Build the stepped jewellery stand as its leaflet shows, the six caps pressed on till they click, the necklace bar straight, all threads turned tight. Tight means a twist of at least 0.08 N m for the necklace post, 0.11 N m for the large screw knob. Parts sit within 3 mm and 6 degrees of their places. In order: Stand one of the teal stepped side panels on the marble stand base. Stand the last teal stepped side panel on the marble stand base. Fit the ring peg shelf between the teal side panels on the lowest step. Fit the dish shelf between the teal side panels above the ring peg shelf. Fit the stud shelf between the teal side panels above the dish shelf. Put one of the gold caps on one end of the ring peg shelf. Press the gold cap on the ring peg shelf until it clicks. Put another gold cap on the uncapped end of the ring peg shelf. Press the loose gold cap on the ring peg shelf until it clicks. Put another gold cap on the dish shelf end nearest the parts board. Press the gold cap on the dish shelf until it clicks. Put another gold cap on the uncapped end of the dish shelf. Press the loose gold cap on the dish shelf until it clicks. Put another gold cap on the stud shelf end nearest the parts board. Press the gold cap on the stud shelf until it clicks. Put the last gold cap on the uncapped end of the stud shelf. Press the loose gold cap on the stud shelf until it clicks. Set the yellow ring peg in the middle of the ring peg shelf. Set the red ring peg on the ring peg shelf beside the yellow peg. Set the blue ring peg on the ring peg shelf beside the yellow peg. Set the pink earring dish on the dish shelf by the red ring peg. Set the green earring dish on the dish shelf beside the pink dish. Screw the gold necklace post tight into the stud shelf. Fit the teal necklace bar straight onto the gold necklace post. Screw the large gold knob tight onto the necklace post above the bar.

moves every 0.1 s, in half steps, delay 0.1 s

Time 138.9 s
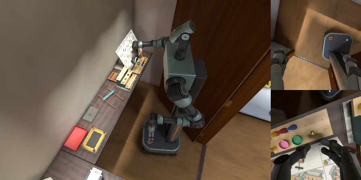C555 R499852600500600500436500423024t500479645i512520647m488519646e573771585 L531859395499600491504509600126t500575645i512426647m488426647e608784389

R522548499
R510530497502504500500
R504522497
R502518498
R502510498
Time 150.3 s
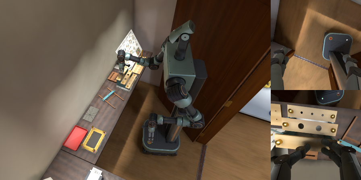C555 R467831546500600500478500402024t500478646i512520647m488520647e543795542 L531859394500600491504509600126t500575645i512426647m488426647e608784389

R564520588500472500500
R564518588500474500500
R567518590500472500500
R564518588500472500500
R564520588500474500500
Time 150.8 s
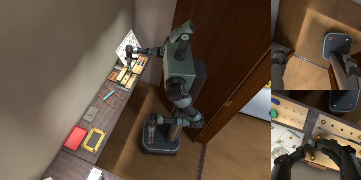C555 R484837571500600500504501400024t500479646i512520647m488520647e563785570 L531859394500600491504509600126t500575645i512426647m488426647e608784389

R565520590500474500500
R564518588500472500500
R564518588500472500500
R564520588500472500500
R562518586500474500500
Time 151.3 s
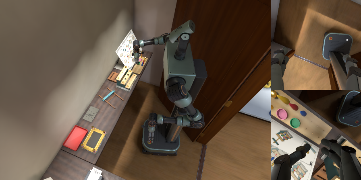C555 R500842592500600500527500404024t500479646i512520647m488520647e577761591 L531859395499600491504509600126t500575645i512426647m488426647e608784389

R565518590500472500500
R565518590500472500500
R562520586500474500500
R557522577500476500500
R547522564502480500500
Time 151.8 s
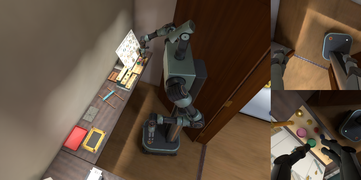C555 R518849618500600500552500415024t500479646i512520647m488520647e579742599 L531859395499600491504509600126t500575645i512426647m488426647e608784389

R532520542502486500500
R517518520502492500500
R507520507
R502518500
R501512496500500500500
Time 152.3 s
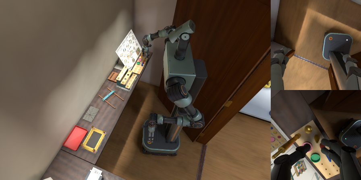C555 R526854629500600500561500421024t500479646i512520647m488520647e581749596 L531859395499600491504509600126t500575645i512426647m488426647e608784389

hold
hold
hold
R500514498
R498532498
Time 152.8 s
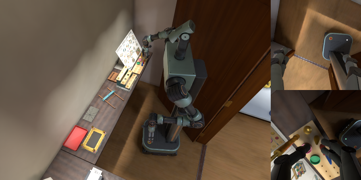C555 R526856629500600500561500421024t500479646i512520647m488520647e581752595 L531859395499600491504509599126t500575645i512426647m488426647e608784389

R497544496
R499546496
R499540496
R500528498
R502512498
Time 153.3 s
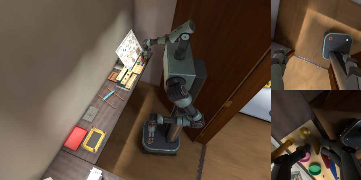C555 R525868628500600500561500421024t500479646i512520647m488520647e578765588 L531859395499600491504509599126t500575645i512426647m488426647e608784389

R502502498
hold
hold
Rt500504500i500495500m500496500
Rt500505500i500494500m500495500
Rt500505500
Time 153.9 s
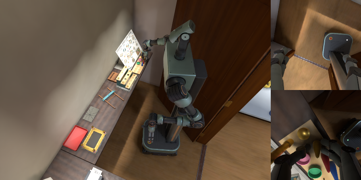C555 R525869628500600500561500421021t500480646i512518647m488518647e578767587 L531859395499600491504509599126t500575645i512426647m488426647e608784389

Rt500505500i500494500m500495500
Rt500505500m500495500
Rt500503499i500497499m500498499
Rt500505497i500495497m500496498
Rt500508496i500493496m500495497
R500496498i500494497
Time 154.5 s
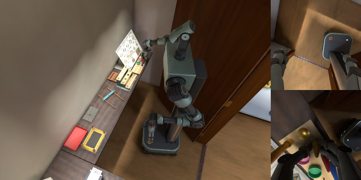C555 R525869628500600500561500421012t500485646i512514647m488514646e578767587 L531859395499600491504509600126t500575645i512426647m488426647e608784389

R500486498t500508497i500494498m500494498
R500474498
R502462498497500496500
R501452494495500493500
R500440486494504489500
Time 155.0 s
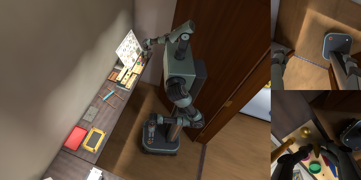C555 R525866628500600500561500421011t500485645i512513646m488513646e579763589 L531859395499600491504509599126t500575645i512426647m488426647e608784389

R503434475494506487500
R505446459496510484500
R505466445500514484500
R498482426504520487500
R488490411507524489500
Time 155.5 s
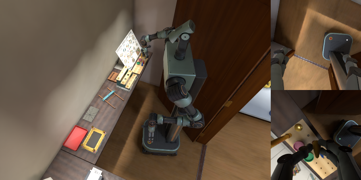C555 R526852622512599496556490418011t500485645i512513646m488513646e580751596 L531859395499600491504509599126t500575645i512426647m488426647e608784389

R473492403505528495500
R460492400504532501500
R455492403505532505500
R451494404505532505500
R449494408503532506500
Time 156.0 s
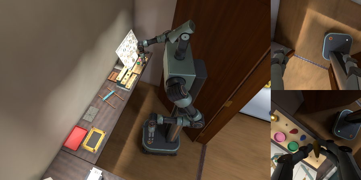C555 R518850596515599498531493405011t500485645i512513646m488513646e582759592 L531859395499600491504509599126t500575645i512426647m488426647e608784389

R447494406503534508500
R449494406503532508500
R449494406503532508500
R449492404503532508500
R449492406503532508500
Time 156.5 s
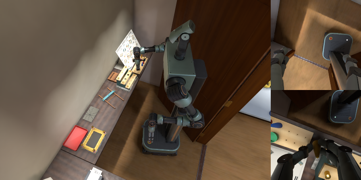C555 R504849571508600497502497400011t500485645i512513646m488513646e578780575 L531859395499600491504509599126t500575645i512426647m488426647e608784389

R449494406501532506500
R451496410501530506500
R457500421501526506500
R465504436501522506500
R478510459501514504500
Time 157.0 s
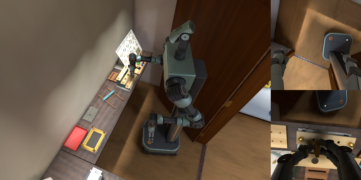C555 R490848548501600498474498403011t500485645i512513646m488513646e569796549 L531860394499600491504509600126t500575645i512426647m488426647e608784389

R491514479500506502500
R499518494
R502518498
R502512500
hold
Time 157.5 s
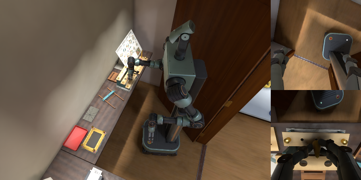C555 R487851542499600498468498405011t500485645i512513646m488513646e566799541 L531860394499600491504509600126t500575645i512426647m488426647e608784389

hold
hold
R504508499
R504516499500502502500
R504516499
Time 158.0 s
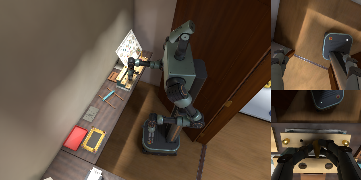C555 R487854542499600498468498405011t500485645i512513646m488513646e567799540 L531860394499600491504509600126t500575645i512426647m488426647e608784389

R502512500500500500500
R502510500
R500508500
R500506500
hold
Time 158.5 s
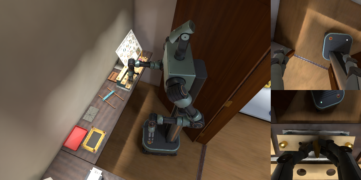C555 R487857542499600498467498406011t500485645i512513646m488513646e567799540 L531860394499600491504509600126t500575645i512426647m488426647e608784389

hold
Rt500506498i500496499m500495499
Rt500502500i500499500m500498500
Rt500499500i500501500m500501500
Rt500498500i500502500m500502500
Rt500497500i500503500m500504500
Rt500497500i500503500
Ri500503500m500503500
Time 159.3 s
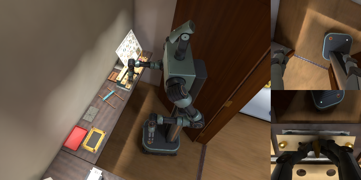C555 R487857542499600498467498406016t500483645i512516647m488516647e567799539 L531860394499600491504509600126t500575645i512426647m488426647e608784389

Rt500498500i500503500
hold
Rm500501500
R502496498t500499500i500501500
R502484498m500501500
R502470500500500502500
R500452502499500504500
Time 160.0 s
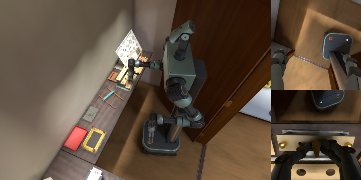C555 R487857542499600498467498406022t500480645i512519647m488519647e567799539 L531860394499600491504509600126t500575645i512426647m488426647e608784389

R502436502497500506500
R505428503497498506500
R507424507497496506500
R511430519497492505500
R515442534499488504500
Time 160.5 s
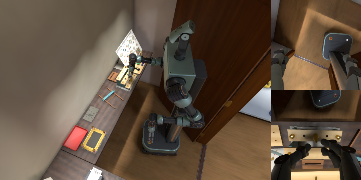C555 R488840542494600496469494405022t500480645i512519647m488519647e569797548 L531860394500600491504509600126t500575645i512426647m488426647e608784389

R523466551500480502500
R529488567502474500500
R535508578501468496500
R540520587503464495500
R540524589503464495500
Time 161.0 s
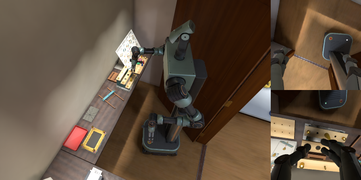C555 R494833557494600495488495401023t500480645i512519647m488519647e575782574 L531859394499600491504509600126t500575645i512426647m488426647e608784389

R540524589501464496500
R539524592501464494500
R538526590503464494500
R540526589503462495500
R540524587501464496500
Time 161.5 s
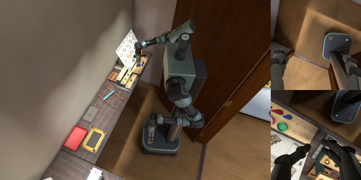C555 R505840582501600496522496403023t500480645i512519647m488519647e580758592 L531859395499600491504509600126t500575645i512426647m488426647e608784389

R541524591501464494500
R540524589501464494500
R540526589501462496500
R540528585499464496500
R534528572500470502500
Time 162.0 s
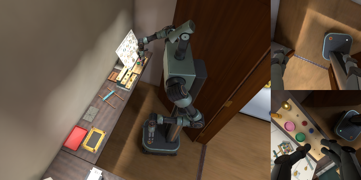C555 R516847606506600498553495415023t500480645i512519647m488519647e580748597 L531859395499600491504509600126t500575645i512426647m488426647e608784389

R528526557503476508500
R517520534505484509500
R508514513503492510500
R504514501
R502516500
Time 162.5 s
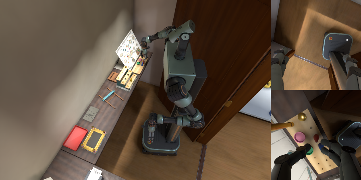C555 R521853619502600500568499426023t500480645i512519647m488519647e581749596 L531859395499600491504509600126t500575645i512426647m488426647e608784389

R499512496
hold
hold
R500498498
hold
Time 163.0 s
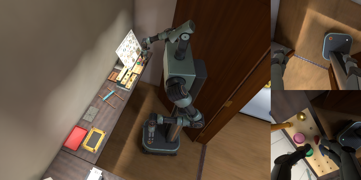C555 R522857619500600500568500427023t500480645i512519647m488519647e582752595 L531859395499600491504509599126t500575645i512426647m488426647e608784389

R500500498
R500514498
R500530498
R500542498
R500546498
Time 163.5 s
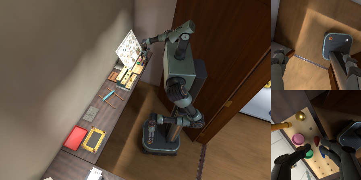C555 R521860619500600500568500427023t500480645i512519647m488519647e582758592 L531859395499600491504509600126t500575645i512426647m488426647e608784389

R500538498
R501528496
R501514496
hold
hold
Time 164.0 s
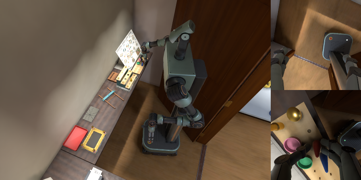C555 R522869619500600500568500427023t500480645i512519647m488519647e580768586 L531859395499600491504509599126t500575645i512426647m488426647e608784389

hold
Rt500505500i500495500m500495500
hold
Rt500505500i500495500m500495500
Rt500505500i500495500m500495500
Rt500502499i500498499m500498499
